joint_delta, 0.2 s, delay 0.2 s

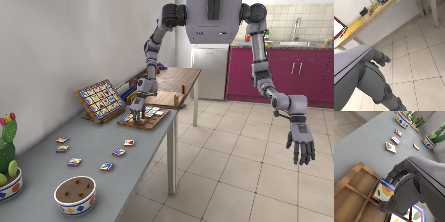R joints -54 26 105 -25 -21 64, 161 -408 42, 0 0 -100, 96 -29 0, 45, tips 14 15 125, 23 75 126, 5 75 126, -12 43 56, -28 40 51. L joints 6 11 86 11 -55 -1, 518 347 84, 0 0 -100, -100 0 0, 96, tips 15 12 123, 26 -105 124, 5 -106 125, -16 -106 122, -40 -102 103. Torso joints 570. Base. Camera 1403 -101 676, -90 -10 -41, -10 99 -2

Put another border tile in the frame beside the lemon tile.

R508493487500507494504t500497500i500503500m500504499r500500500l500500500 B500500500
